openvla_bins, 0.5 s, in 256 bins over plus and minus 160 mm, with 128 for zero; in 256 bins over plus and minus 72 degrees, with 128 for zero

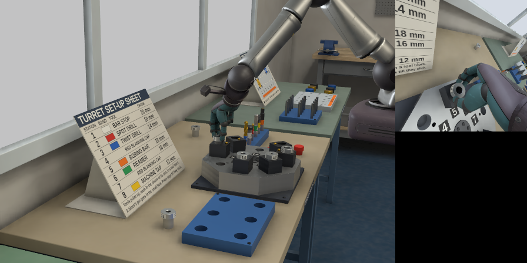R 71 13 1621, -2 96 27, -34 -26 90, 29, tips 15 24 124, 24 68 125, 6 68 125, -10 43 56, -22 42 51. Base. Camera 590, 2 -96 -27

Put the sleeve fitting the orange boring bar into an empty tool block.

128 133 130 128 128 128 39 128 128 128 128 128 128 128 128 128 128 128 128 128 128 128 128 128 128
